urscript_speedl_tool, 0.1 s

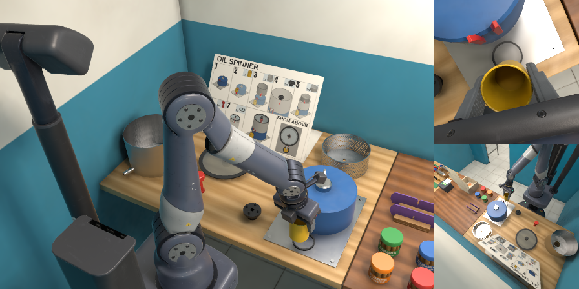R 156 951 808, 19 96 21, 75 0 -66, 54. Base. Camera 1065, -5 63 77, 100 7 0

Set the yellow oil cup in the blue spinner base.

speedl(in_tool([0.009, -0.002, 0.118, 0.00, 0.00, 0.00]), a=5)
rq_move(151)
set_base([0.000, 0.000, 0.00])
